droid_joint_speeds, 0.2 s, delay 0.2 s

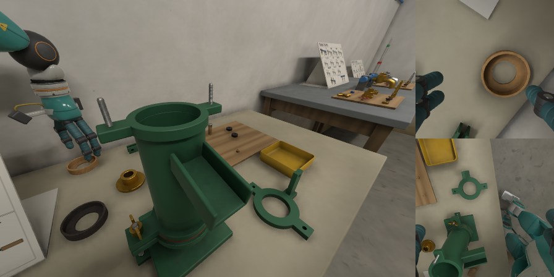R joints 98 72 -54 117 -66 105 44, 362 -197 385, 0 1 -100, -88 -48 -1, 126, tips 0 -75 146, 12 74 147, -12 74 147. L joints 99 54 -126 66 -54 54 80, 545 356 77, -3 1 -100, 43 90 -1, 90, tips 0 54 146, 12 -53 147, -12 -53 147. Torso joints 480. Base. Head 0 30. Camera 198 0 310, 87 0 -50, 0 -100 0

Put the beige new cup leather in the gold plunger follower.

[0.03, 0.01, 0.02, 0.00, 0.01, 0.01, 0.01, 0.00, 0.000, 0.000, 0.000, 0.000, 0.000, 0.000, 0.000, 0.000, 0.000, -0.07, -0.05, -0.11, -0.22, 0.22, -0.08, 0.78, 0.28, 0.000, 0.000, 0.000, 0.000, 0.000, 0.000, 0.000, 0.000, 0.000, -0.006, 0.000, 0.000, 0.00, 0.00, 0.00]
